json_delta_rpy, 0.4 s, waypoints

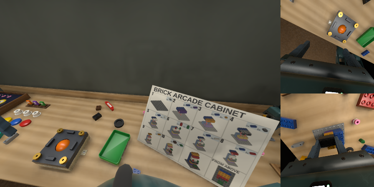R 317 -709 919, 0 0 -100, 29 96 1, 46. L 319 401 1101, 1 -1 -100, 0 -100 1, 110. Base. Camera 114 -9 1352, 80 -11 -59, -14 -99 0

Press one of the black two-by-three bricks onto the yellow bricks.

{"right": {"position": {"x": -0.3, "y": 0.4, "z": -4.8}, "rotation": {"roll": -0.2, "pitch": 0.3, "yaw": 0.1}, "grip": 0.33}, "left": {"position": {"x": 1.8, "y": -2.9, "z": 1.5}, "rotation": {"roll": 0.7, "pitch": 0.7, "yaw": 0.0}}, "base": {"forward": -0.1, "left": -0.4, "turn_left": 0.0}}
